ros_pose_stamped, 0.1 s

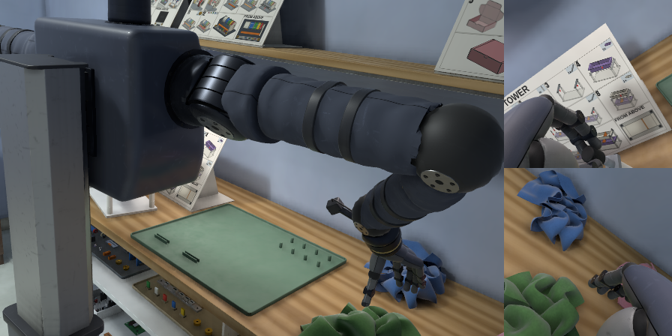R 359 -403 152, 0 0 -100, 98 -19 0, 96, tips 15 -12 123, 21 106 124, 4 106 125, -13 107 122, -28 104 102. L 469 467 264, 6 0 -100, -100 -2 -6, 9, tips 15 -36 123, 24 -58 125, 6 -60 125, -10 -43 56, -22 -42 51. Base. Camera -450 -694 653, 74 60 -31, 65 -76 8
right_pose: {position: {x: 0.3591, y: -0.4031, z: 0.1519}, orientation: {x: 0.773, y: 0.634, z: 0.001, w: 0.000}}
right_gripper: {position: 0.0960}
right_thumb: {thumb_x: 0.0150, thumb_y: -0.0120, thumb_z: 0.1231}
right_index: {index_x: 0.0211, index_y: 0.1056, index_z: 0.1242}
right_middle: {middle_x: 0.0040, middle_y: 0.1062, middle_z: 0.1253}
right_ring: {ring_x: -0.0125, ring_y: 0.1067, ring_z: 0.1216}
right_little: {little_x: -0.0281, little_y: 0.1044, little_z: 0.1022}
left_pose: {position: {x: 0.4686, y: 0.4672, z: 0.2645}, orientation: {x: -0.714, y: 0.699, z: -0.022, w: 0.021}}
left_gripper: {position: 0.0085}
left_thumb: {thumb_x: 0.0148, thumb_y: -0.0358, thumb_z: 0.1234}
left_index: {index_x: 0.0243, index_y: -0.0582, index_z: 0.1245}
left_middle: {middle_x: 0.0065, middle_y: -0.0604, middle_z: 0.1246}
left_ring: {ring_x: -0.0104, ring_y: -0.0430, ring_z: 0.0556}
left_little: {little_x: -0.0218, little_y: -0.0419, little_z: 0.0506}
base: {forward: 0.0000, left: 0.0000, turn_left: 0.000}

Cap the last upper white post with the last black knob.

right_pose: {position: {x: 0.3593, y: -0.4031, z: 0.1518}, orientation: {x: 0.773, y: 0.634, z: 0.001, w: 0.000}}
left_pose: {position: {x: 0.4684, y: 0.4671, z: 0.2624}, orientation: {x: -0.715, y: 0.699, z: -0.021, w: 0.012}}
left_gripper: {position: 0.0000}
left_thumb: {thumb_x: 0.0158, thumb_y: -0.0519, thumb_z: 0.1174}
left_index: {index_x: 0.0223, index_y: -0.0497, index_z: 0.1215}
left_middle: {middle_x: 0.0061, middle_y: -0.0513, middle_z: 0.1205}
left_ring: {ring_x: -0.0106, ring_y: -0.0434, ring_z: 0.0555}
left_little: {little_x: -0.0210, little_y: -0.0410, little_z: 0.0513}
base: {forward: 0.0000, left: 0.0001, turn_left: 0.000}
